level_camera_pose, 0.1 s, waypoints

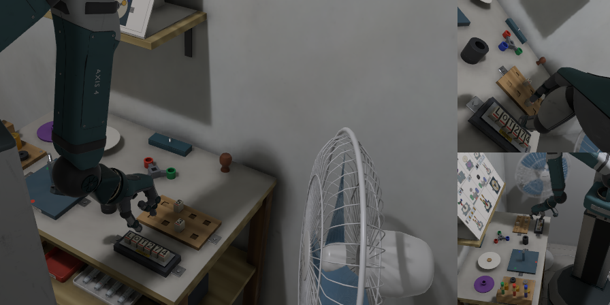R -138 703 732, 21 98 -1, 48 -10 87, 19, tips 16 23 124, 15 71 126, 6 43 74. Camera 785, 3 59 81, 100 -4 0
R466676433521598499548490587019t500500500i500500500m500500500

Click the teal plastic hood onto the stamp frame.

R466675433521598499548490587019t500499500i500502500m500500501
